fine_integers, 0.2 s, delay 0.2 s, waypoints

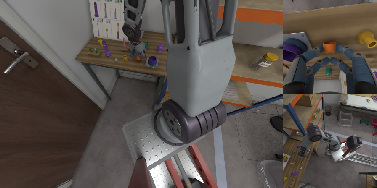R 810 -62 838, 25 -23 -94, 67 75 0, 28, tips 18 -21 146, 18 22 146, -18 7 143, -18 -8 142. Base. Head -25 62. Camera 287 163 1314, 43 -20 -88, -42 -91 0
80959,-6204,83847,10047,26277,-1743,2775,1822,-2142,14645,1842,2233,14634,-1842,749,14266,-1842,-819,14245,0,0,0,-4374,10825

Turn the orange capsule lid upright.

80576,-5875,84371,8832,23133,-3192,1366,1822,-1037,14296,1842,862,14192,-1842,697,14204,-1842,-769,14218,-53,37,-2,-4368,10824
